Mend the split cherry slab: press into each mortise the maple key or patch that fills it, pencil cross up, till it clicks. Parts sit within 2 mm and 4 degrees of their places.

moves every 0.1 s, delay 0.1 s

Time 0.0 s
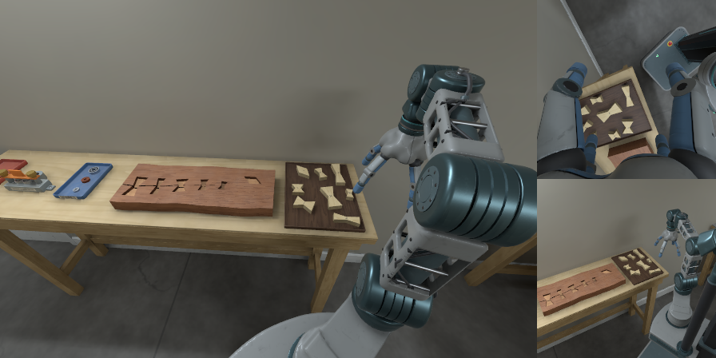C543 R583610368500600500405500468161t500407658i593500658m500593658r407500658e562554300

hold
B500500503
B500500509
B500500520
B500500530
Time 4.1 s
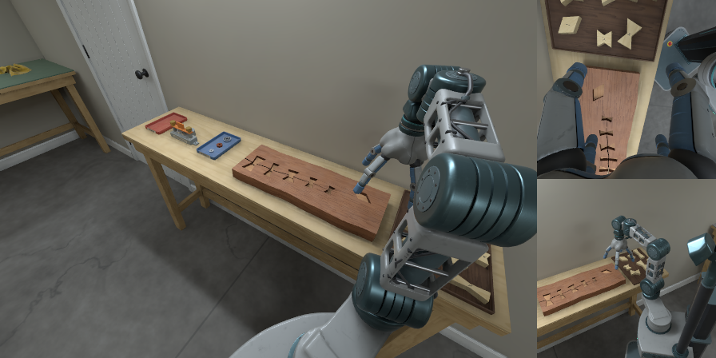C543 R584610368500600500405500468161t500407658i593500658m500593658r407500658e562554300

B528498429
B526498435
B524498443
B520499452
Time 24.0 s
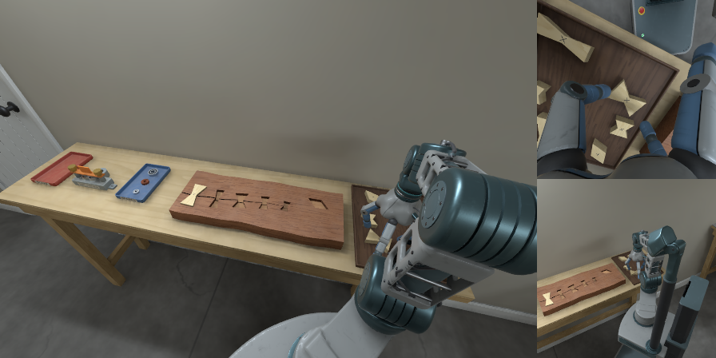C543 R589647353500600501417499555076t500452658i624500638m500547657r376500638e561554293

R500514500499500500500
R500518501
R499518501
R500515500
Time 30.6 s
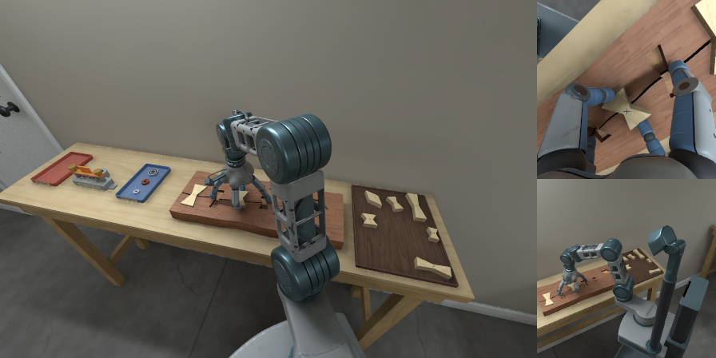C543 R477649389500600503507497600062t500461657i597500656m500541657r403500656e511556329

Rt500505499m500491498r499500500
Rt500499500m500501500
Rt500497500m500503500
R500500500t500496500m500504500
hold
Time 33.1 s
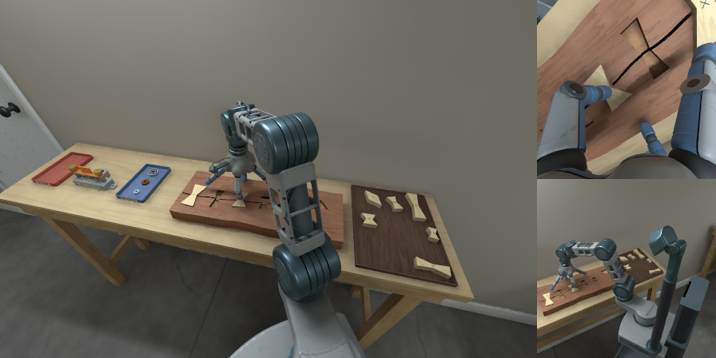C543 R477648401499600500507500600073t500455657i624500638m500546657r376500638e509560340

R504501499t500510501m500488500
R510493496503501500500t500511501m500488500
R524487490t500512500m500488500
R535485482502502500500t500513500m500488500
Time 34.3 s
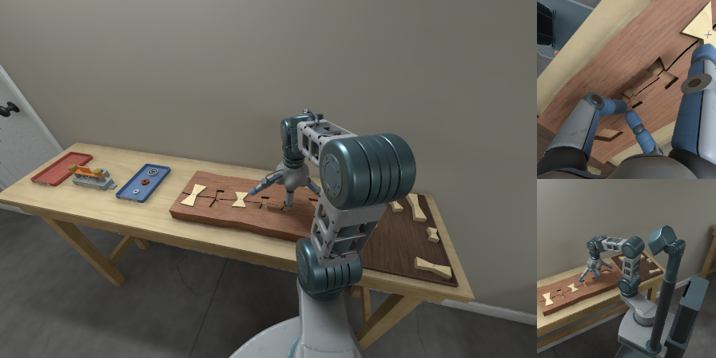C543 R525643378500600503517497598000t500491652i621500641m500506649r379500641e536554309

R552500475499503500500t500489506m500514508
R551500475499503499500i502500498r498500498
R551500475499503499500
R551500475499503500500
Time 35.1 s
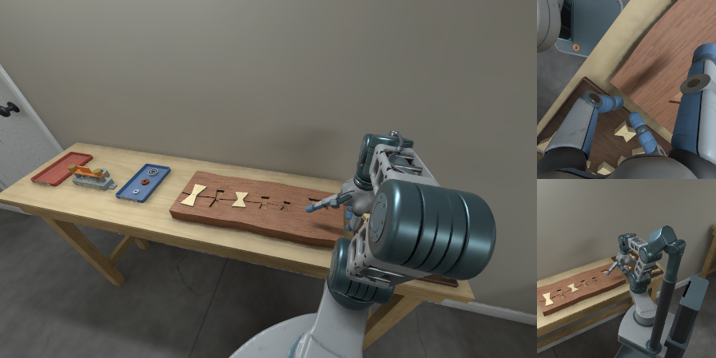C543 R568643356499600501526499597021t500480658i624500638m500519657r376500638e546557290

R552500475499503499500
R552500475499504500500
R551500475499504500500
R551500475499503499500
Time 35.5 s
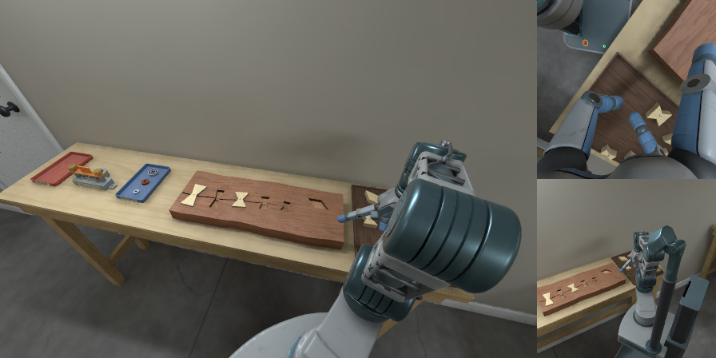C543 R593643344499600500531500595021t500480658i624500638m500519657r376500638e551556290

R551500475500503499500
R550501475500503499500
R545503477499503499500
R538505481499503499500
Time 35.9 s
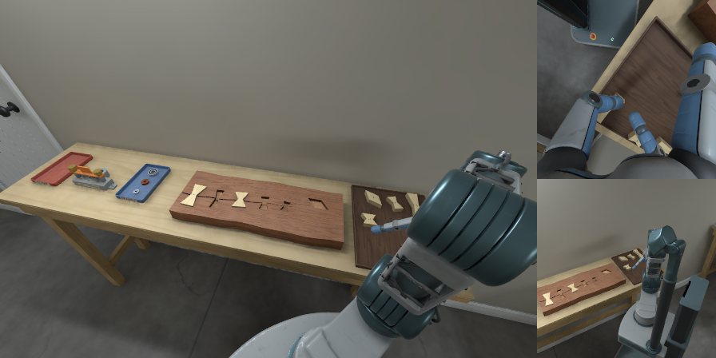C543 R611643335499600500535500594021t500480658i624500638m500519657r376500638e560554291

R527510487
R517513492500501499500
R508509497500501499500
R502503499
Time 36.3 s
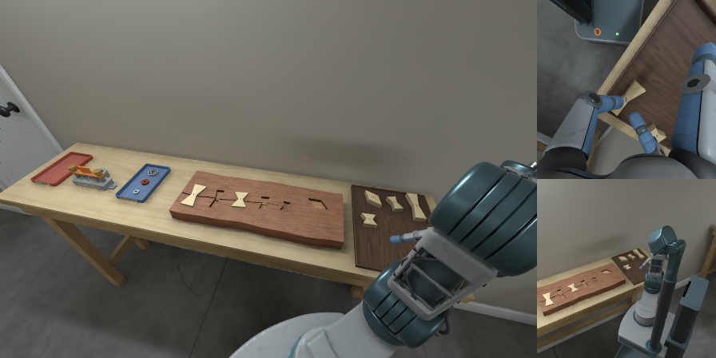C543 R620647331499600500536500593021t500480658i624500638m500519657r376500638e566554293

hold
hold
R499507501
R499514501
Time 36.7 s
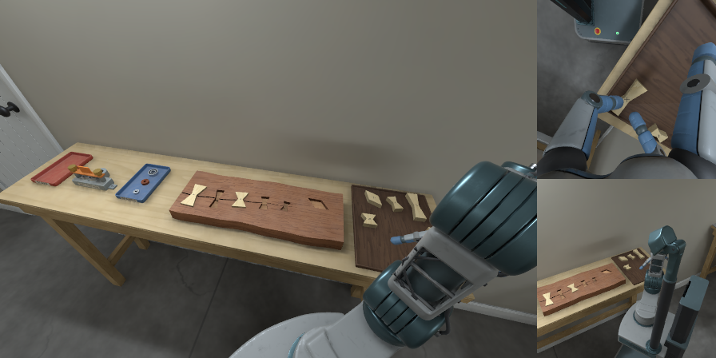C543 R620649331500600500537500593021t500480658i624500638m500519657r376500638e566554293

R500518500
R500517500
R500515500
R499511500
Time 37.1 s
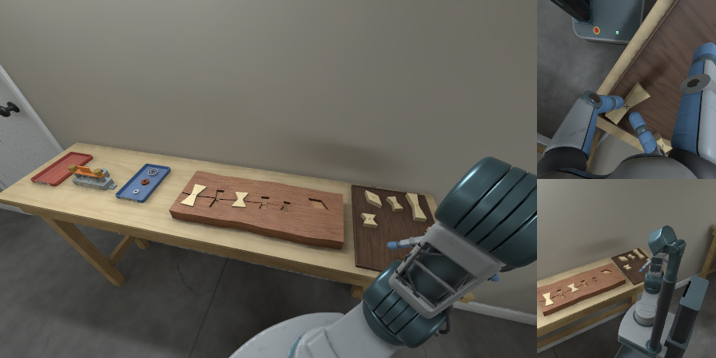C543 R620656331500600500537500593021t500480658i624500638m500519657r376500638e569554296

R500506500
hold
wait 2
Rt500505500m500496500
hold
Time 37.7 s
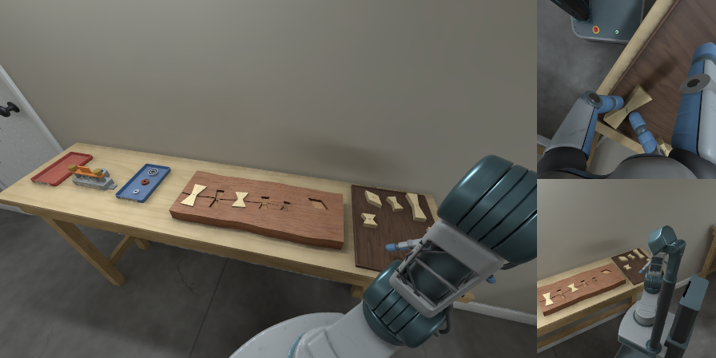C543 R620657331500600500537500593021t500480658i624500638m500519657r376500638e570554296

Rt500505500m500495500
Rt500505500m500495500
Rt500506500m500495500
Rt500504498m500494497
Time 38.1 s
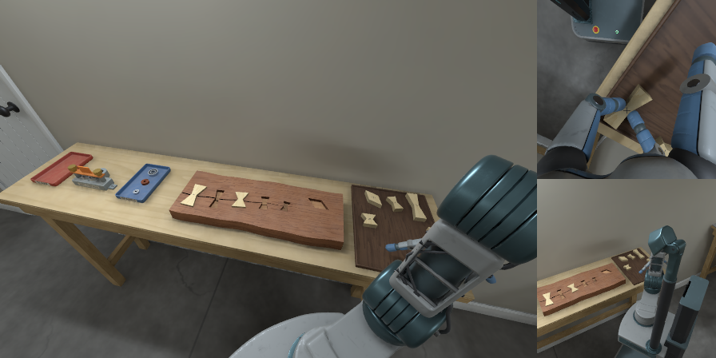C543 R620657331500600500537500593011t500485658i624500638m500515658r376500638e570554296

Rt500511493i497500503m500483490r503500503
Rt500517488i494500506m500473481r506500505
R499496500t500518488i493500506m500472481r507500506
R499488500t500519489i492500506m500472481r507500506
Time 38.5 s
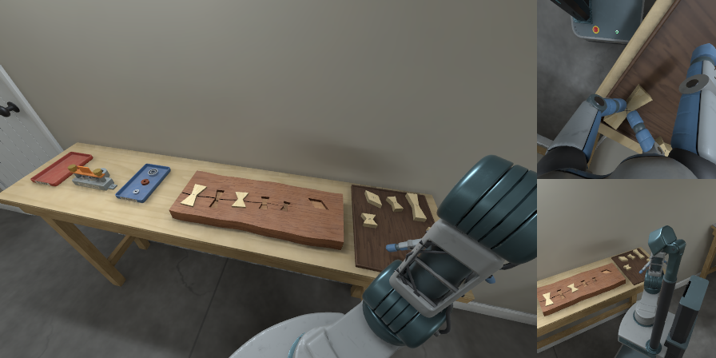C543 R620657331500600500537500593007t500487657i620500642m500513657r380500642e569554296

R500483500i493500506r507500505
R500481500i493500505r507500505e495500491
R500485500i493500505r507500505
R500492500i494500504r507500505
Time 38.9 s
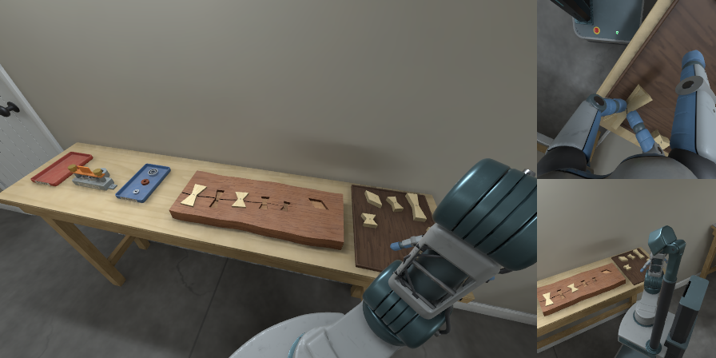C543 R620650331500600500537500593007t500487657i612500648m500513657r388500648e567554293

Ri494500504r507500505
hold
Rt500518489r501500500
R497496501500498500500r497500498
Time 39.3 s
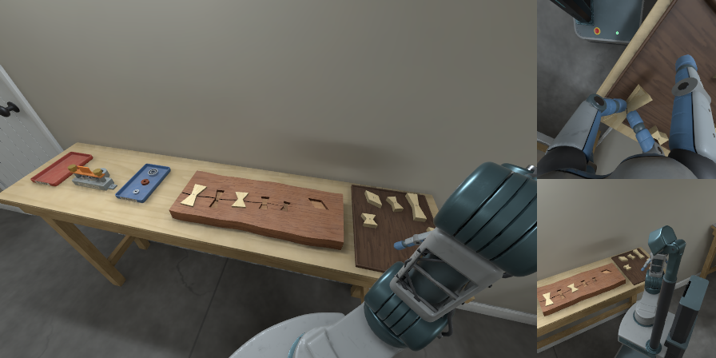C543 R620649331500600500537500593007t500487657i606500652m500513657r395500653e567554293

R491488503500495500500
R481485507500492500500r502500501
R470488511500490500500r502500501
R460493515500487500500
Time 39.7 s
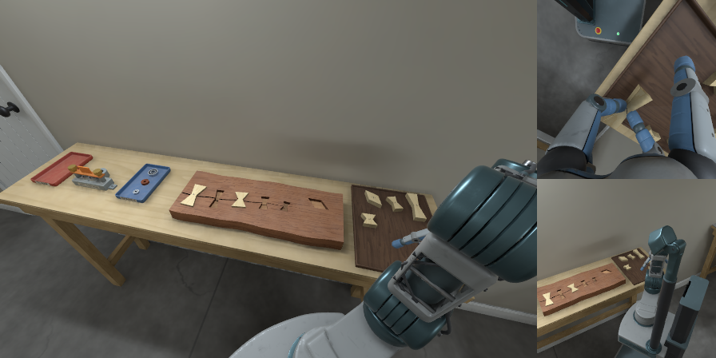C543 R614645333500600500529500596007t500487657i605500653m500513657r393500652e561554290

R452497518500485500500r502500501
R449499519500484500500
R448500519500484501500r503500502
R448500519500484501500
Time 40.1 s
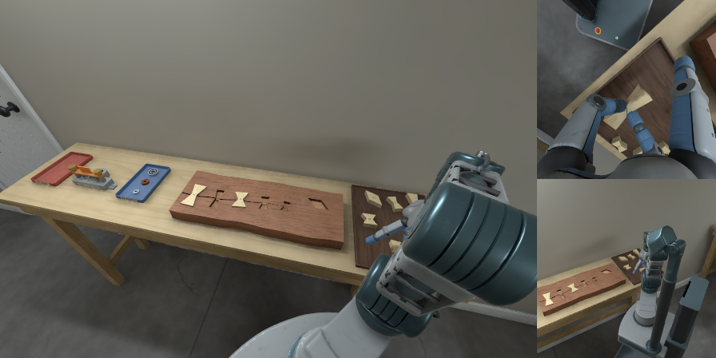C543 R591643342501600500504500600007t500487657i605500653m500513657r396500653e552556285

R448500519500484501500
R448500520500484501500m500472481r500500499
R448500519500484501500
R448500519500484501500
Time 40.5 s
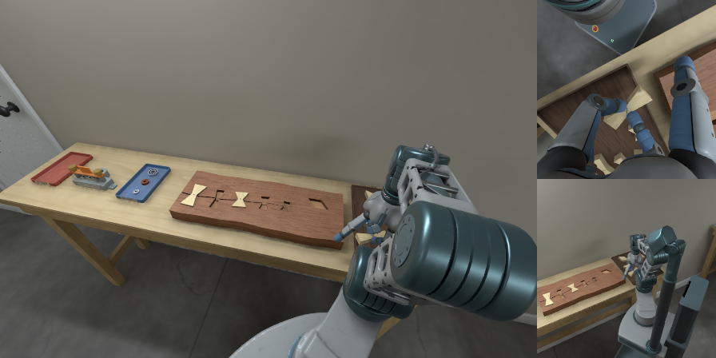C543 R569643350501600500481500598007t500487657i605500653m500513657r398500654e549558283

R448500519500484500500r504500502
R448500519500484500500
R448500520500484501500
R448500519500484501500
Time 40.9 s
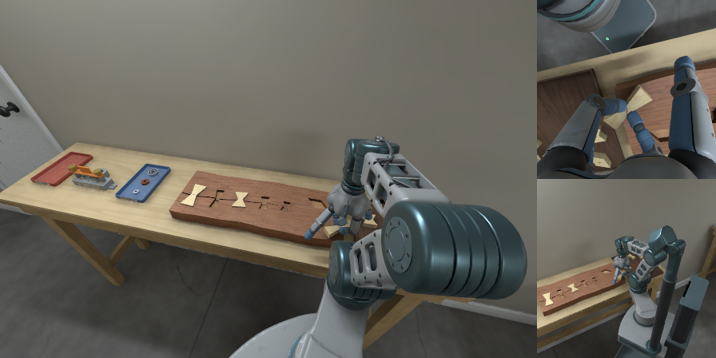C543 R547643358501600500458501591007t500487657i605500653m500513657r401500655e548558289

R449500519501484501500
R448500519501484501500
R448499520500484501500
R448500520500484500500
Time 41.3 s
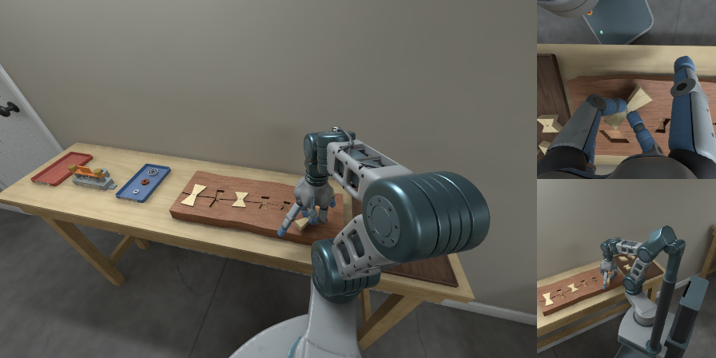C543 R527643365501600500440500580007t500487657i605500653m500513657r402500656e543555300

R448500519501484500500
R449500519501484501500
R449500519500484501500
R448500519500484501500
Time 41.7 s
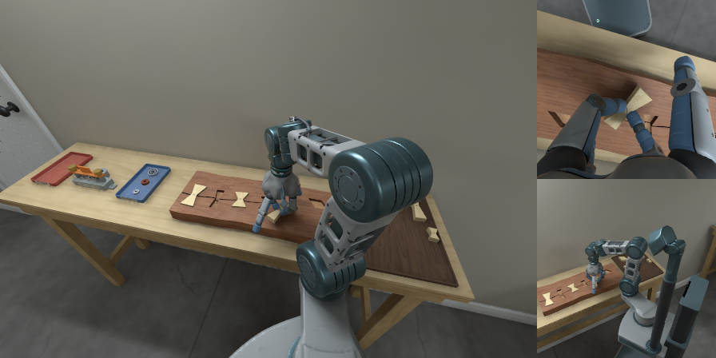C543 R505643373501600500423500564007t500487657i605500653m500513657r402500656e533554314

R448500519501484501500
R448500519501484501500
R449500520501484500500
R449500519501484500500
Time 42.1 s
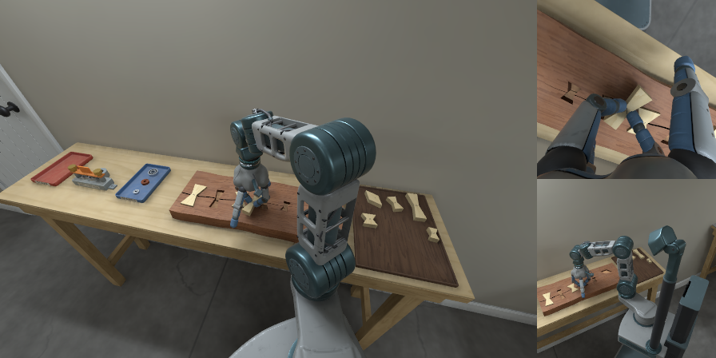C543 R483643381500600500410500544007t500487657i605500653m500513657r402500656e519555326

R451500518501485501500
R456500516501486501500
R463501515501488501500
R471503511500492500500
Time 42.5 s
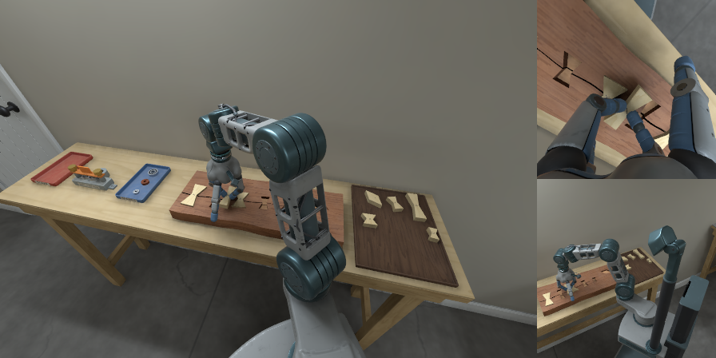C543 R461644389500600501402500522007t500487657i605500653m500513657r402500656e506560335

R480505508500496500500
R488505504501498501500
hold
R500500500
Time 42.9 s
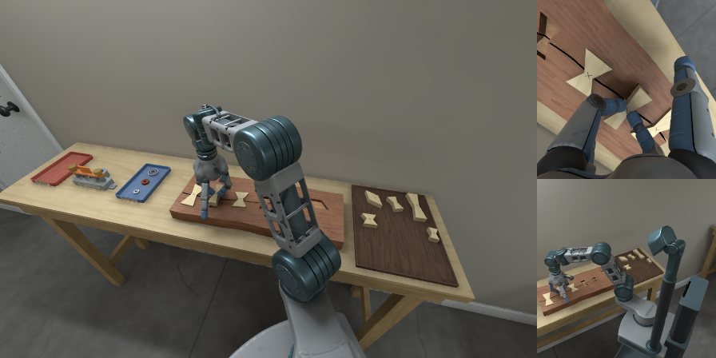C543 R455645391500600501402500517007t500487657i605500653m500513657r402500656e501562338

hold
hold
R501502500500500501500
R501505500500500502500
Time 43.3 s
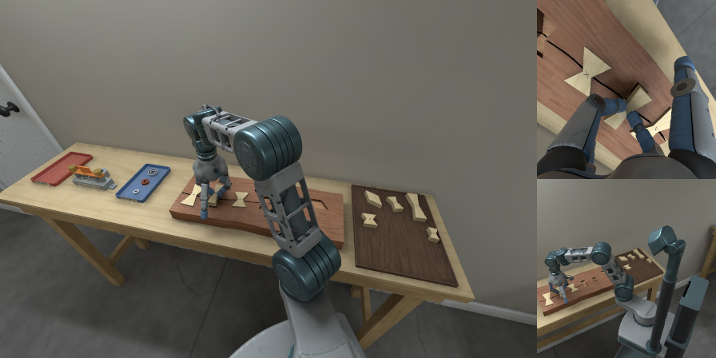C543 R455646391499600501402499517007t500487657i605500653m500513657r402500656e502562338

R501506501500500502500
R501505500
R500505500
R500504500
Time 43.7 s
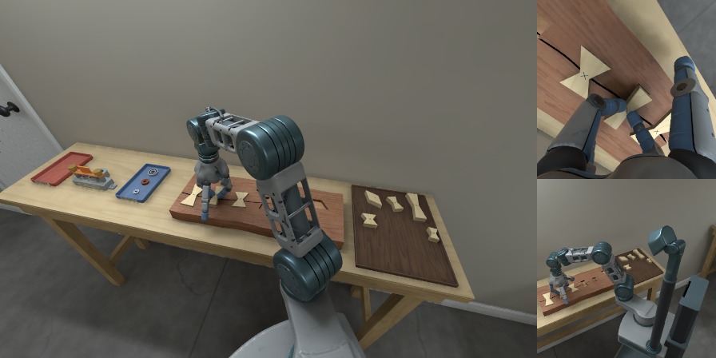C543 R456648391497600501402497517007t500487656i605500653m500513657r402500656e502562338

R500503500
R500502501
Rt500517490m500471480r501500500
hold
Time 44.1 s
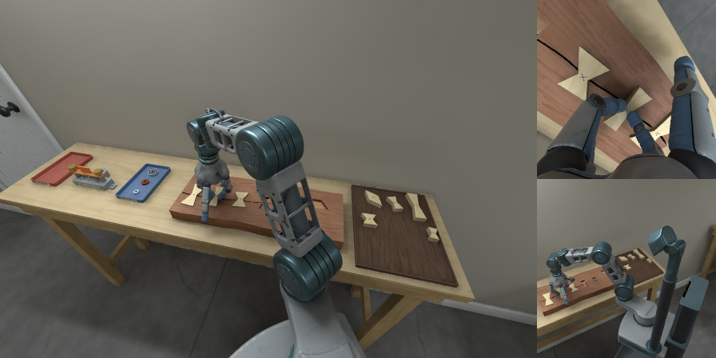C543 R456649391497600501402497517007t500487657i605500653m500513657r402500656e502562338

R500500500
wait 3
Rt500515492m500475484
Rt500506497m500489494
Rt500499500m500501500
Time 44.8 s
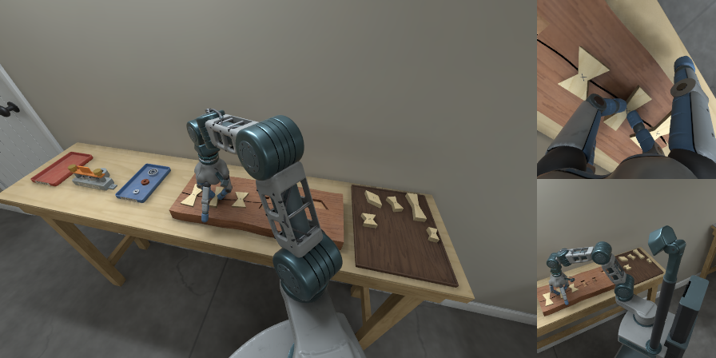C543 R456649391497600502402497517008t500487657i605500653m500513657r403500656e502562338

Rt500497500m500503500
Rt500496500m500504500
hold
hold
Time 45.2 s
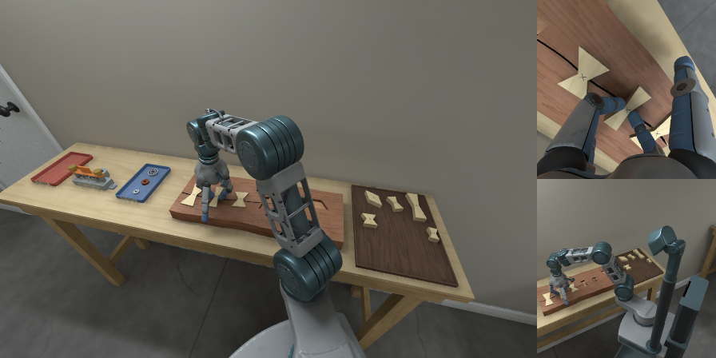C543 R456649391497600501402497517016t500483657i605500653m500518657r403500656e502562338

Rt500498500i509500494m500502500r488500494
Ri510500493r482500490
R499495501i510500493r482500489
R498490501i508500494r486500490
R493490501i508500493r490500492
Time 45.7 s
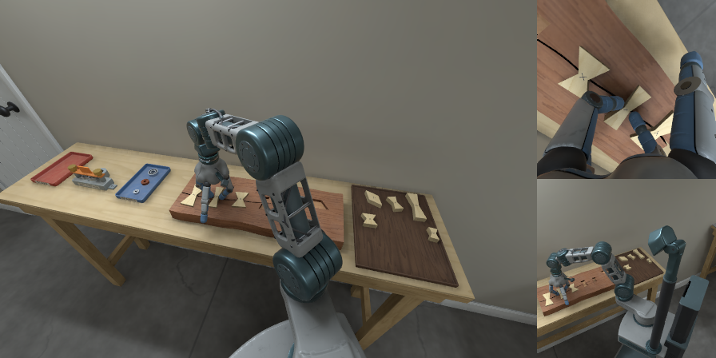C543 R455647392497600501402497517019t500481657i616500645m500519657r384500645e502562338

R487495502i507500494r492500493
R487500502i506500495
R491503501t500499500
R496506500
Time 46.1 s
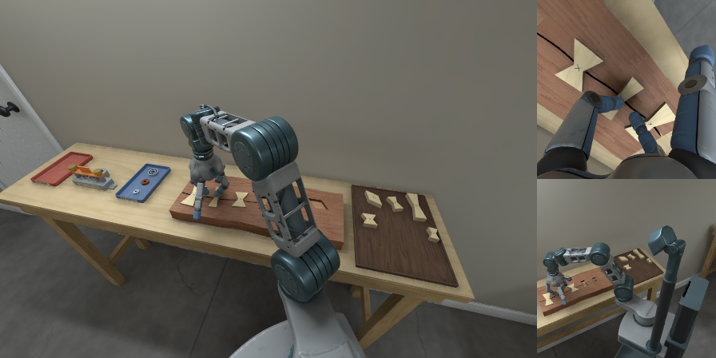C543 R451646392497600501402497517019t500481657i622500640m500519657r377500639e499563339

R498508500t500499501
R500510500i501500499
R500512500
R499512500
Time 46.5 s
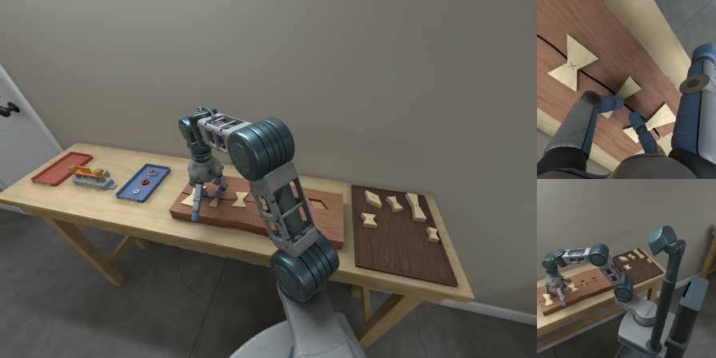C543 R450648393497600502402497518018t500482656i623500639m500519657r376500638e498564340

hold
Rt500496503
R498511501499499501500t500495503
hold
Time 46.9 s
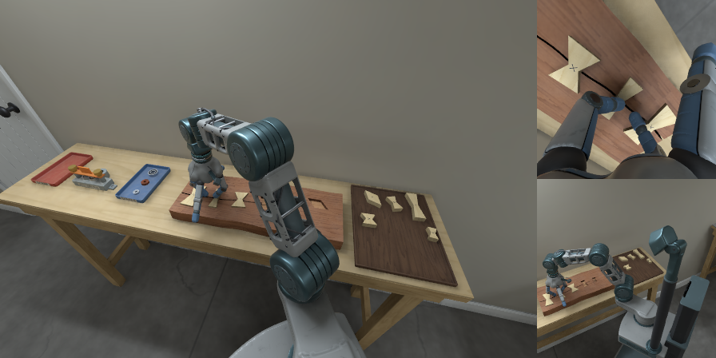C543 R450648393498600501402498518017t500483656i624500638m500519657r376500638e497564340

Rt500494504
Rt500493504
R498504501
R498496501t500492504
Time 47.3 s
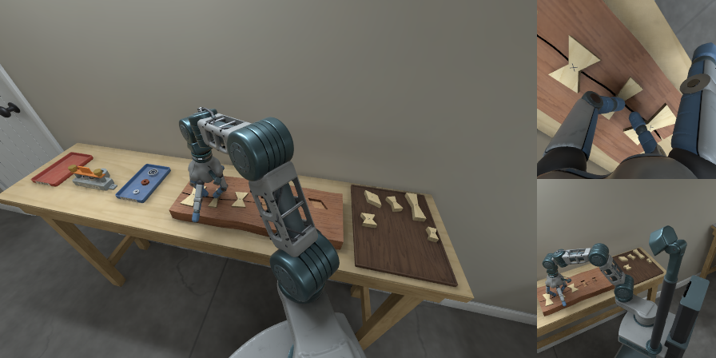C543 R450647392498600501402498517018t500482657i624500638m500519657r376500638e498564340

R499488500t500493504
R500481500
R500485500t500502499
R500494500t500505497
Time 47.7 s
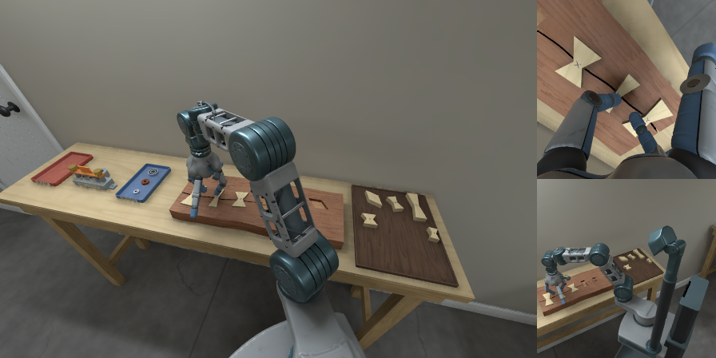C543 R450642392497600501402497517025t500475660i624500638m500519657r376500638e499563339

hold
hold
Rt500497500i504500496m500505501r503500502
Rt500496500m500505500r516500512
